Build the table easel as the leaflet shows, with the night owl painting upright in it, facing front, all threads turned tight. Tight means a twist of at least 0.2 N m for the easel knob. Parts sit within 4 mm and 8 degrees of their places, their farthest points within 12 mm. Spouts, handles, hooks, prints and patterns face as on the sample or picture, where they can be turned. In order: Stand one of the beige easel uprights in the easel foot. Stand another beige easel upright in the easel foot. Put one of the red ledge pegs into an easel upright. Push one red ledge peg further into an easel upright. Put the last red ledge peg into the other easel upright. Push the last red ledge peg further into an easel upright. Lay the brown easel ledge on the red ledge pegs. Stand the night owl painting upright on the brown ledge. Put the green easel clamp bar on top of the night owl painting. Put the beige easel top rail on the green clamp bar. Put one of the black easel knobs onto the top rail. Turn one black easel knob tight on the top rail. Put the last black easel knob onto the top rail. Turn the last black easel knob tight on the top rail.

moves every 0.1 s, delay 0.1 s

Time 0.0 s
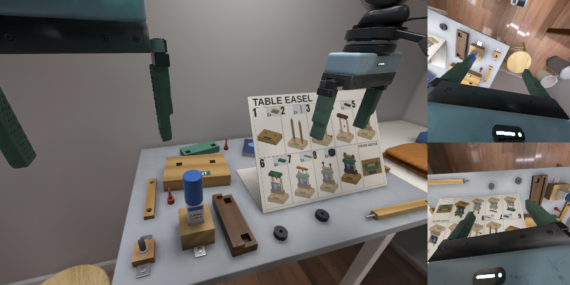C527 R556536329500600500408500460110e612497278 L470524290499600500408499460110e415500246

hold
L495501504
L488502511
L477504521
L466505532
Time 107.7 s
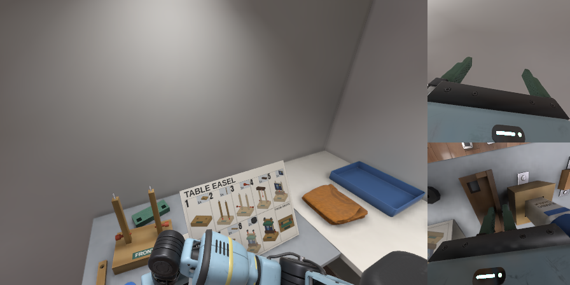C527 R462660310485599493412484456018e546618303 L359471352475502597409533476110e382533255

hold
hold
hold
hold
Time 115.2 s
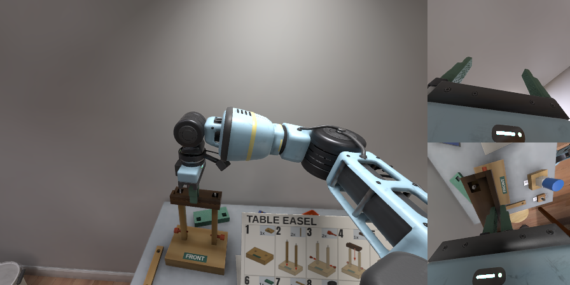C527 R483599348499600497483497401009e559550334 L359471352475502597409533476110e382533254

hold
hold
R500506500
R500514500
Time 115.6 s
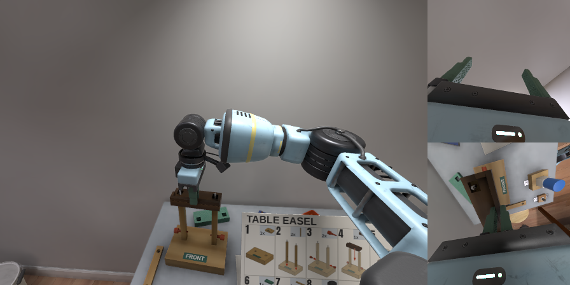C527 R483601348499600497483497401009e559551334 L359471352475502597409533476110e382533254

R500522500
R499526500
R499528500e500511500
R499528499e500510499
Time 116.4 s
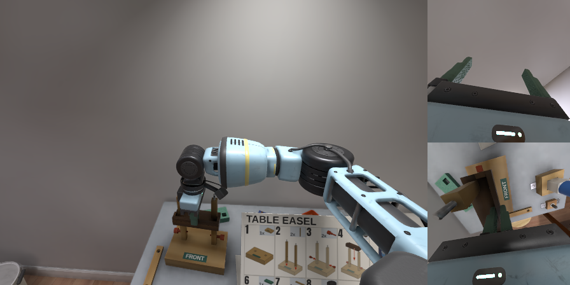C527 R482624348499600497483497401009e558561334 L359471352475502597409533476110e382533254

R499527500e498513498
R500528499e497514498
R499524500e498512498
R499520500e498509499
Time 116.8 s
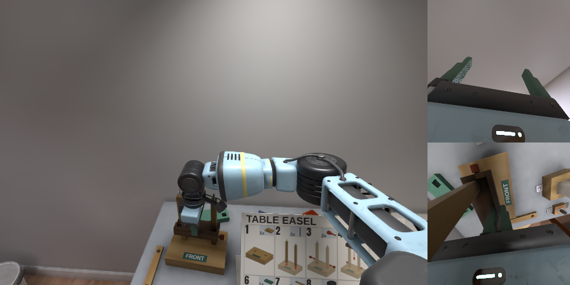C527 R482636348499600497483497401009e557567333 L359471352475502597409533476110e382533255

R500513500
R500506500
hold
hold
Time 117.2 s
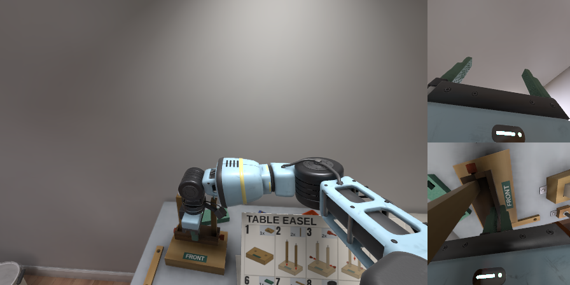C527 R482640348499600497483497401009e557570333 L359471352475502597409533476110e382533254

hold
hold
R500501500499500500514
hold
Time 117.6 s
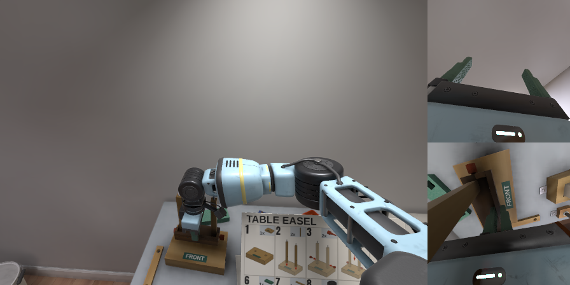C527 R482640348499600497483497401009e557570333 L359471352475502597409533476110e382533254

hold
hold
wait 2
R499495499 L505500493501502497500
R499488497 L511500485501504493500
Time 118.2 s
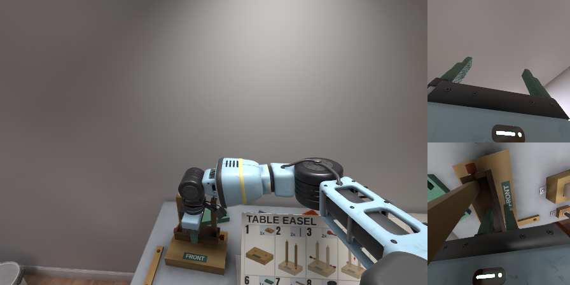C527 R482640347499600497483497401023e557570333 L359471352475502597409533476110e382533254

R498476493500501499500 L519500473502506488500
R499466492500503497500 L527500464502509484500
R500454500499507494500 L531500458502510482500
R502446511498512491500e485469502 L530500459501510482500
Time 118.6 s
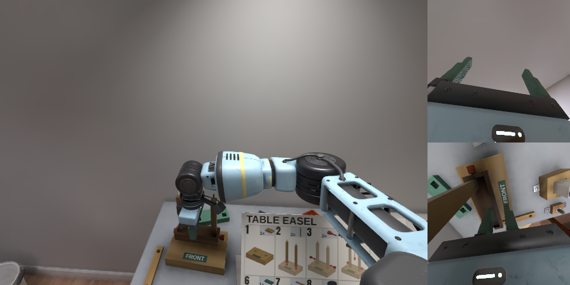C527 R482631345501600497481497402023e557566333 L367471341484503599414548485110e378538251

R507441520498516489500e483466501 L523501470500508486500
R514440525498519487500e485466499 L515501481500505491500
R524446526499521487500e491466499 L507501492500503495500
R532450526501524487500e499458496
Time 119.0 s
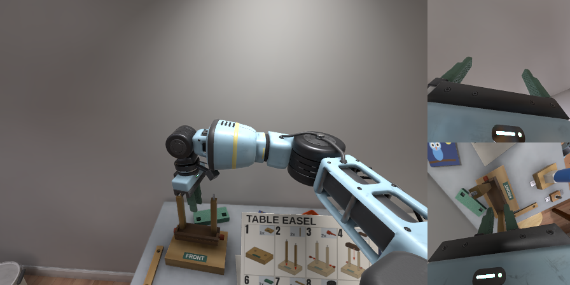C527 R485607353515599492459499409023e550552334 L377472328495504600424565494110e374543249

R542460525504527488500e510458495 L501499500
R550469524506530490540e520465494
R556488521506531492540e532484496
R558503519507532495540e540497498
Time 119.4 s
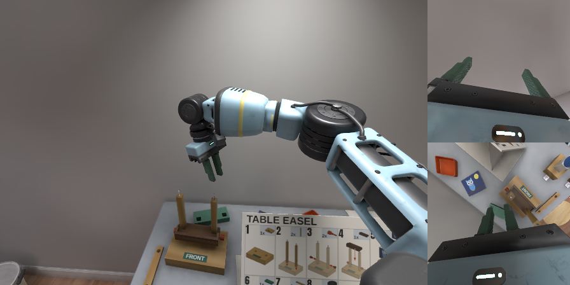C527 R502589363528595488428512432030e554536332 L377472327497504600425566495110e374543249

R558522515507532497540e546509498
R554531513507530499540e547513496
R547541510507528502537e544518494
R541549507506527503500e540523493
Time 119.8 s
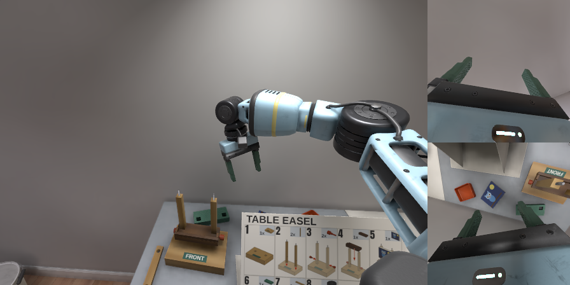C527 R526595370525596485406521473087e573537330 L377471327497504600425566495110e374543248

R535553506505526505500e535523492
R530559505504525506500e529526492
R525561505504524507500e524527492
R520562505504523507500e518526493
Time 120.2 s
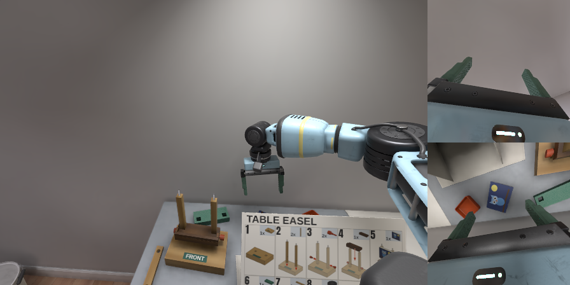C527 R542618373513598484402515513110e588548327 L377471327497504600425566495110e374543248

R515563504502521507500e510527495
R511558504502519508500e507527496
R508545503502515507500e505521496
R505530501501509504500 L500501500
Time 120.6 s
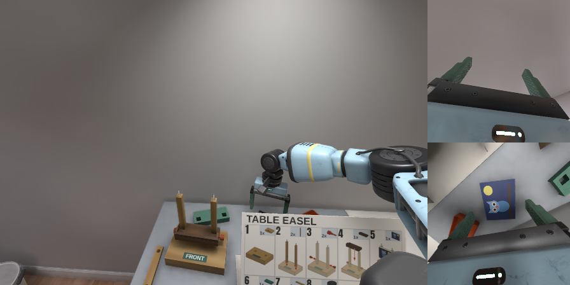C527 R550645375497599486410504544110e593559325 L377471327497504600425566495110e374543248

R501514501501504502500
hold
hold
R500499500500500500500
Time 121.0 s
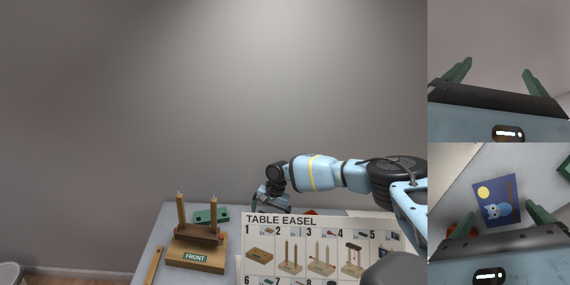C527 R551653375492599488415500552110e594564324 L377471327497504600425566495110e374543248

hold
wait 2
R500505500
R500511500
R500517500
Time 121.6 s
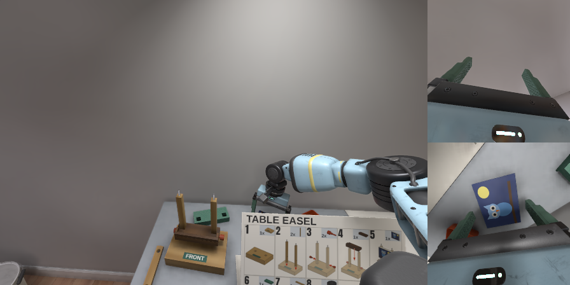C527 R551654375492599488415500552110e594564324 L377471327497504600425566495110e374543248

R501520500
R500519499
R499516498
R499512498
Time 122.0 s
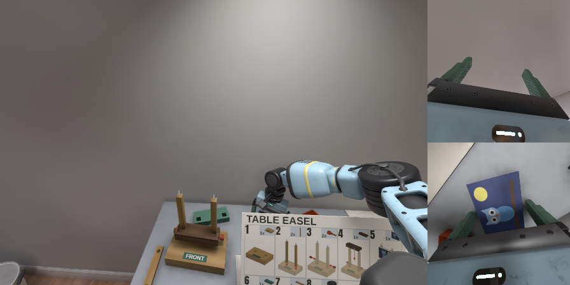C527 R551662375493599488415500552110e591568325 L377471327497504600425566495110e374543248

R500508499
R499504500
hold
R500500500
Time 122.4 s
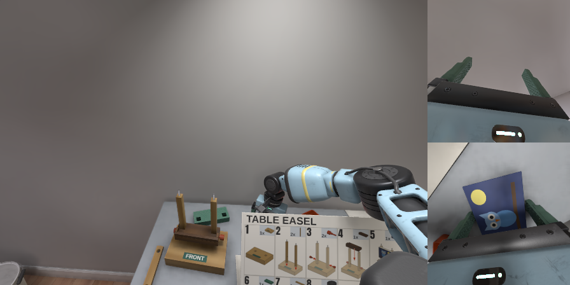C527 R551666374492599488415500552110e590570325 L377471327497504600425566495110e374543248

hold
R500500500500500499497
hold
R500500500500499500497
hold
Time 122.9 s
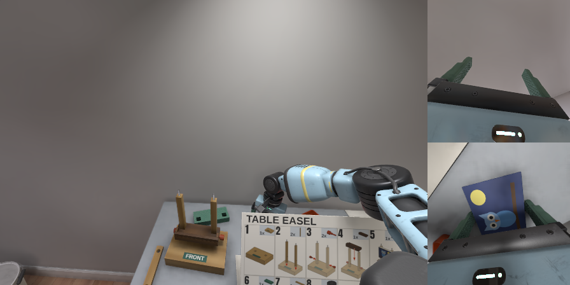C527 R551666374493599488415501552107e590570325 L377471327497504600425566495110e374543248

R500500500500500500497
hold
R500500500500500500497
hold
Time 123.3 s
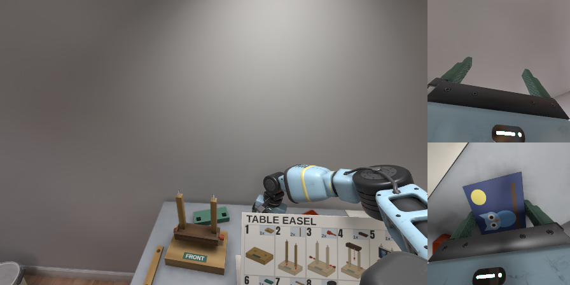C527 R551666374493599488414500551101e590570325 L377471327497504600425566495110e374543248

hold
R500500500500500500497
hold
R500499500
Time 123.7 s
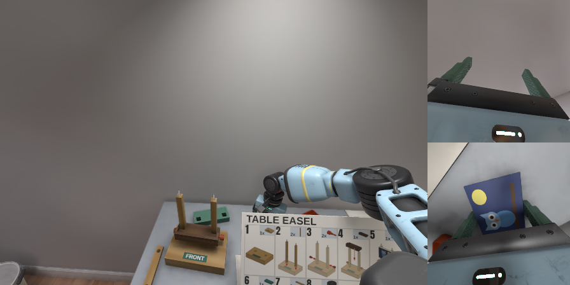C527 R551666374493599488414500551096e590570325 L377471327497504600425566495110e374543248

R500496500500500500497
R500490500
R500478500
R500466500500500500497e511480498
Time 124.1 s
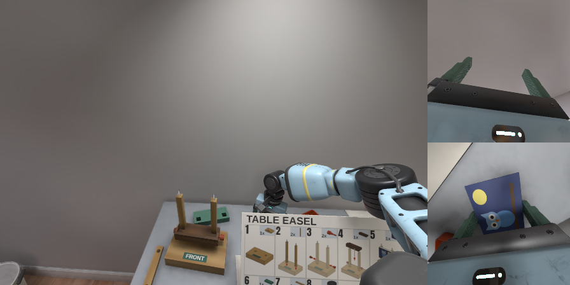C527 R551663374493599488414500551094e591569325 L377471327497504600425566495110e374543248

R500454500e514475496
R500447500500500500500e515475494
R501442500e515475493
R500440499500500500497e513476493
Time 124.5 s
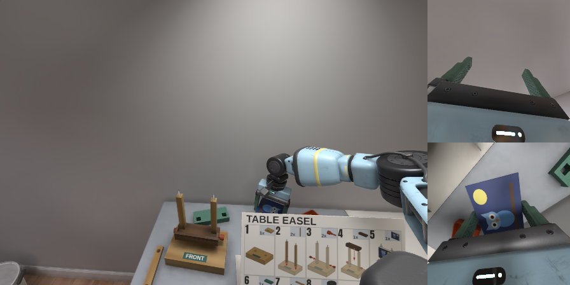C527 R551642375493599489414500551092e596560323 L377471327497504600425566495110e374543248

R500440499499500500496e510478494
R500438500e508478494
R500439500
R500439500
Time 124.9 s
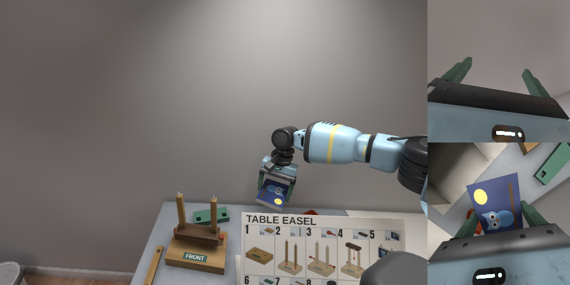C527 R551616374493599488414500552089e601550320 L377472327497504600425566495110e374543248

R500442500500500500500
R500446500
R500459500
R500474500e497488500
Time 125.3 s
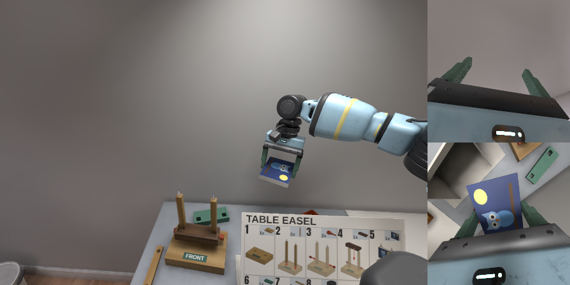C527 R551592374493599488414500552089e602543319 L377471327497504600425566495110e374543248

R500488500
hold
hold
hold
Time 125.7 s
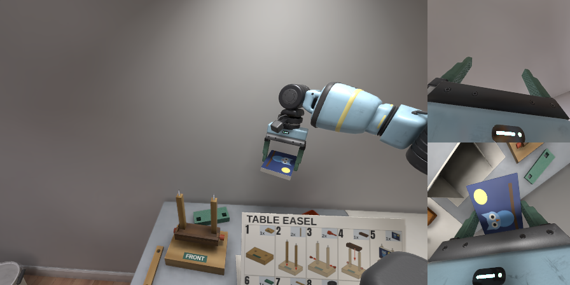C527 R551587374493599488414500552089e601539319 L377471327497504600425566495110e374543248

hold
hold
hold
R499500500
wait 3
B500500496
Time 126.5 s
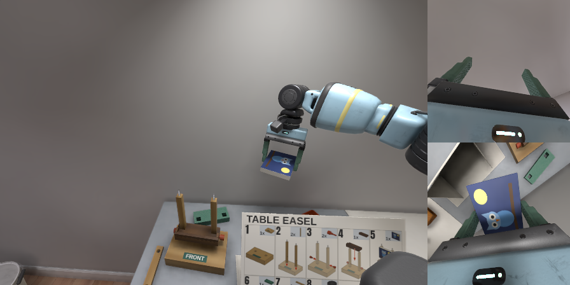C527 R551587374493599488414500552089e601539319 L377471327497504600425566495110e374543248

B500500486
B500500471
B500500455
B499499443
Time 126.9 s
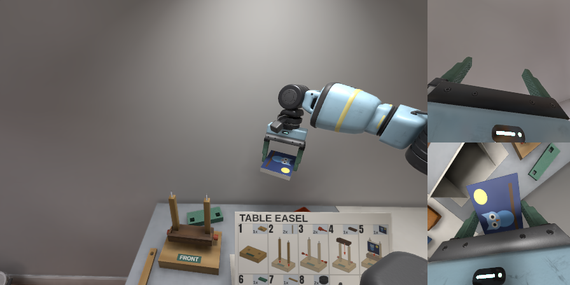C527 R551587374493599488414500552089e600539321 L377471327497504600425566495110e374543246

B499499435
B500499430
B500499428
B500499430
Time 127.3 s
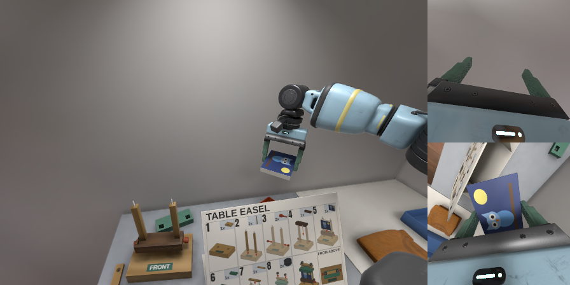C527 R551587374493599488414500552089e598539322 L377471327497504600425566495110e373543245

B499499436
B499500446
B500500458
B500500473
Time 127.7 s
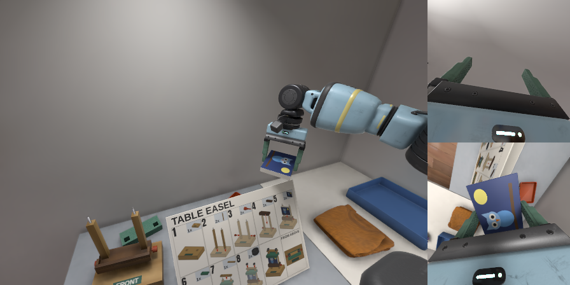C527 R551587374492599488414500552089e599539321 L377471327497504600425566495110e373543246

B500500488
hold
hold
hold
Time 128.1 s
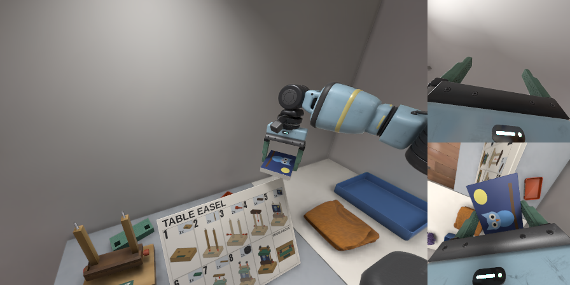C527 R551587374493599488414500552089e601539319 L377471327497504600425566495110e374543248

hold
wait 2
Re500508502
Re500511502
Re500513502
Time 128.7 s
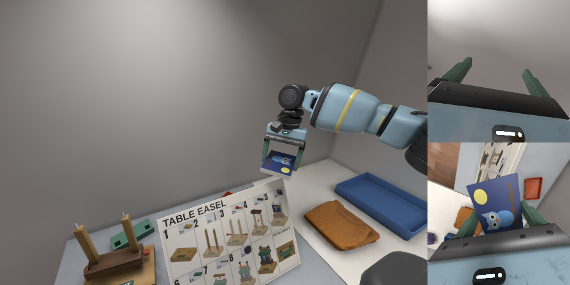C527 R551587374493599488414500552089e601541319 L377471327497504600425566495110e374543248

Re500512502
Re499513503
R500499500e499512502
Re499510501
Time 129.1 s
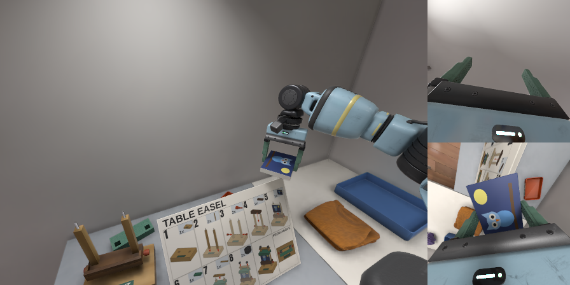C527 R551587374493599488414500552089e601546320 L377472327497504600425566495110e374543248

R499499498502496502500
R497498497504492506500
R494496493508486511500
R492495489511481515500
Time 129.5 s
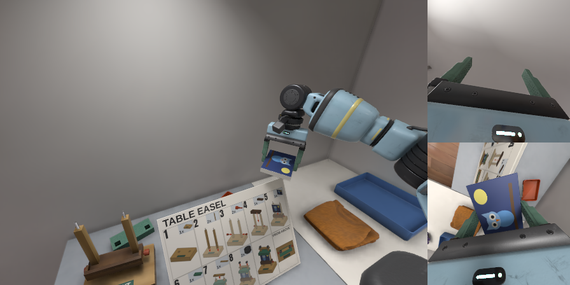C527 R550587374489599490412495547089e603549320 L377472327497504600425566495110e374543248

R491495485513478517500
R490496483514477519500
R489500480516478520500
R489503477517480520500
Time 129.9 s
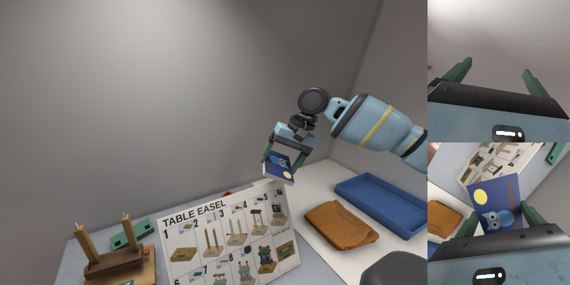C527 R546585368467594502407467514089e614552311 L377471327497504600425566495110e374543248

R490507473517482521500
R490511469519484521500
R490518464521487521500
R489524460523490520500
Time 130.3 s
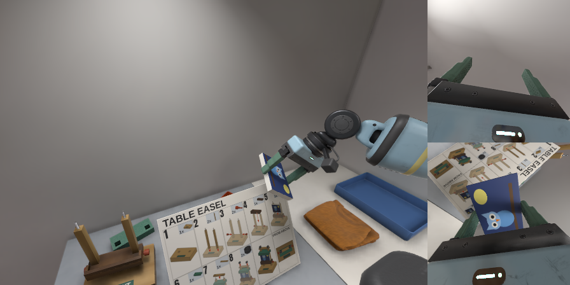C527 R542588357439578512422442477089e628554293 L377472327497504600425566495110e374543248

R491529460524495518500e519495451
R492532462523500515500e514497458
R495530468520504510500e508499470
R497526477514505504500e504499484
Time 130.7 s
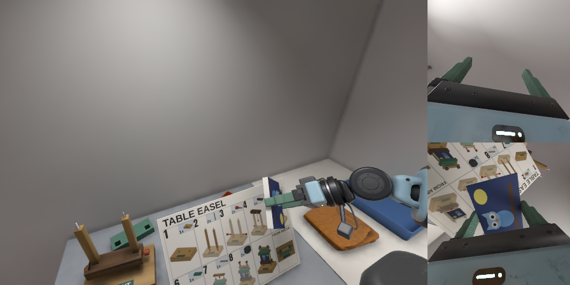C527 R537599340420552529441438449089e636552273 L377471327497504600425566495110e374543248

R498520485512506502500
R498520485510506502500
R497519484511505502500
R497524484513507500500
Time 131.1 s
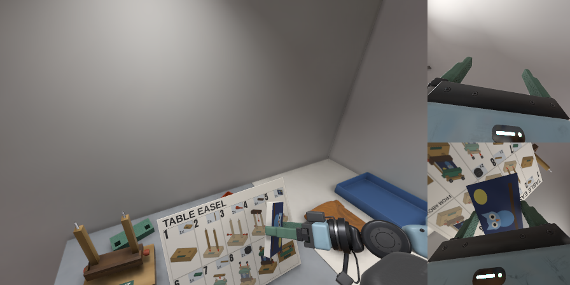C527 R537609331421541545439445442089e637549269 L377471327497504600425566495110e374543248

R498531482515511498500
R499534482516514496500
R500534483517516494500
R500534485516516492500
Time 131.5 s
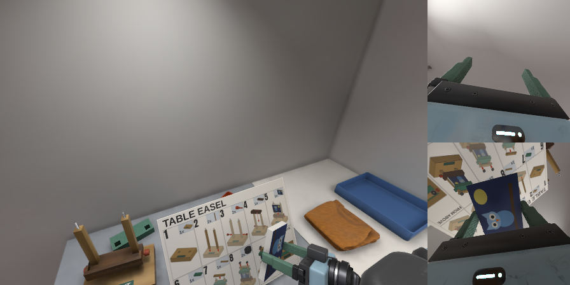C527 R535621323429531563430460441089e634555281 L377471327497504600425566495110e374543248

R500535486516517490500e469565532
R500537487517519488500e463576519
R501537486516520487500
R500527490512516489500
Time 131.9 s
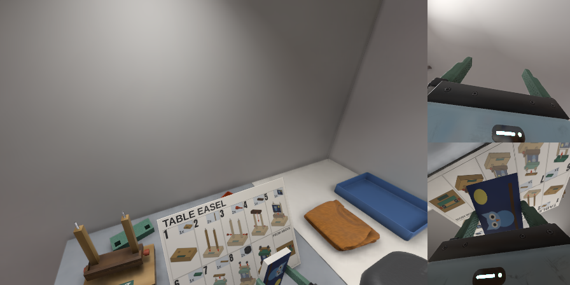C527 R535637316452521585413484454089e621582295 L377471327497504600425566495110e374543248

R500515495508510492500
R500507498
R500502500
hold
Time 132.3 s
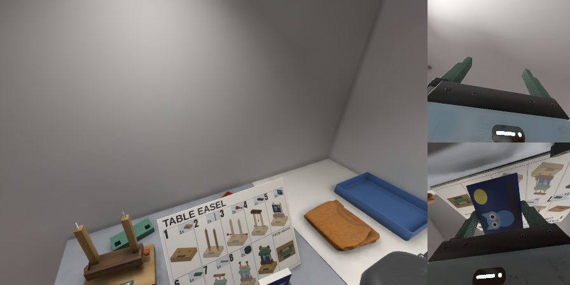C527 R535645313468514594405500468089e611599295 L377471327497504600425566495110e374543248

hold
hold
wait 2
R501500501
R501500501501501500500
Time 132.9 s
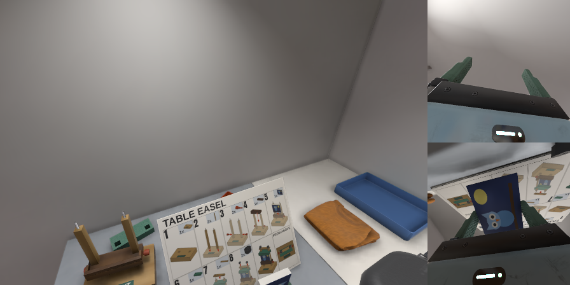C527 R535645313468515594405500468089e611599295 L377471327497504600425566495110e374543248

hold
R499499500500500500500
hold
R500500500
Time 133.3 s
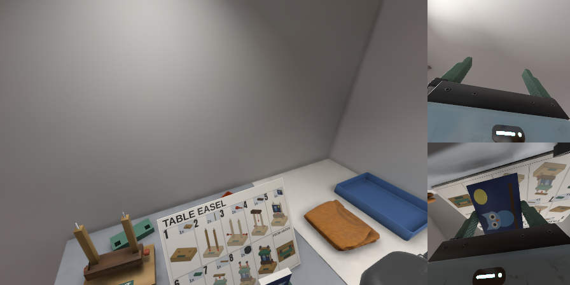C527 R535645313469514594405500468089e611599295 L377471327497504600425566495110e374543248

R500504499
R500508499
R500510498
R500512498500499500500
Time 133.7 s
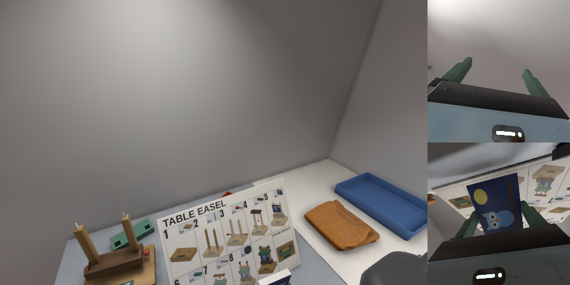C527 R535647313469514594405500468089e610600295 L377471327497504600425566495110e374543248

R500511499
R500507500
R500503500
hold
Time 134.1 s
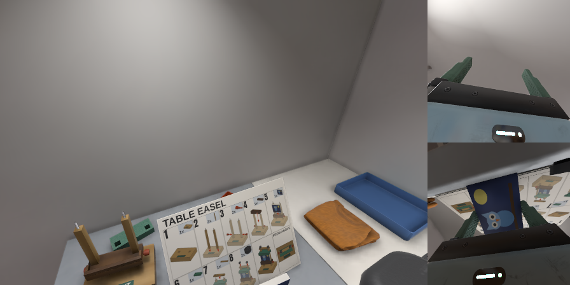C527 R535651313468514594405500467089e609601294 L377471327497504600425566495110e374543248

hold
R500501500499500500521
hold
hold
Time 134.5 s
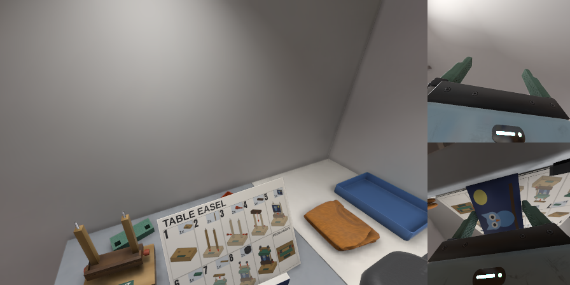C527 R535651313468514593406500467103e609601294 L377471327497504600425566495110e374543248

hold
hold
hold
R501499495
R504497489501500499500
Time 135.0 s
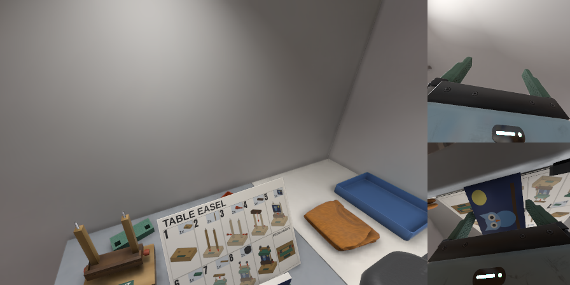C527 R535651313468515593405500467110e609601294 L377471327497504600425566495110e374543248

R508492480502498498500
R512486473505495496497
R516477473510489493500
R517469478516484489497e527471491
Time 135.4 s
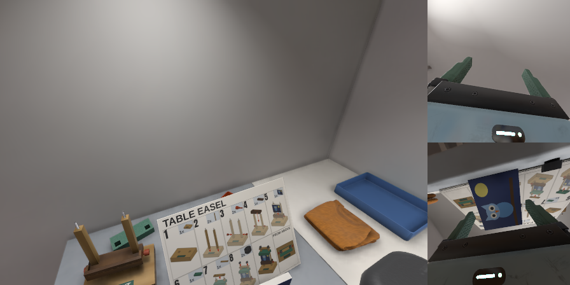C527 R538648305465512593407504464107e612601292 L377471327497504600425566495110e374543248

R517467484520483486500
R516469488523483485497
R514472492525484485500
R513476495526486484497
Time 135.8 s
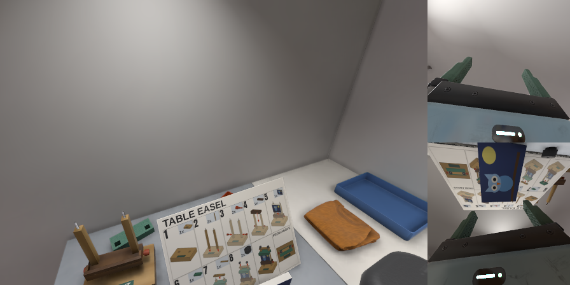C527 R545634297444497583421533448101e623587289 L377471327497504600425566495110e374543248

R512480498526489484500
R511483501527490485497
R510486503528491485500
R509489504528492485497
